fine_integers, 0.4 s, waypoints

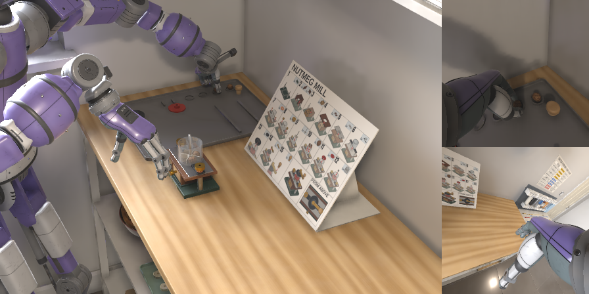R 457 -155 315, 0 0 -100, 100 0 0, 96, tips 15 -12 123, 21 106 124, 4 106 125, -13 107 122. L 275 734 21, 22 23 -95, 72 -69 0, 7, tips 15 -31 124, 16 -64 125, 6 -44 67, -10 -41 60. Base. Camera 1050 -1220 1120, -31 79 -54, 93 36 0
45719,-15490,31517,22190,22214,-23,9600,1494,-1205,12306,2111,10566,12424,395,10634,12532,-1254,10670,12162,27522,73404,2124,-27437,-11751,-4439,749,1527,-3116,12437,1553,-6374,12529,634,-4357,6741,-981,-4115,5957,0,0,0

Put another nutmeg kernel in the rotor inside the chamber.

45731,-15449,31527,22181,22201,3,9600,1492,-1200,12307,2113,10562,12425,393,10631,12533,-1256,10666,12164,27513,73430,3767,-27457,-11748,-4437,0,1519,-3660,12322,1614,-5857,12414,628,-4353,6643,-979,-4101,5960,1,-10,0
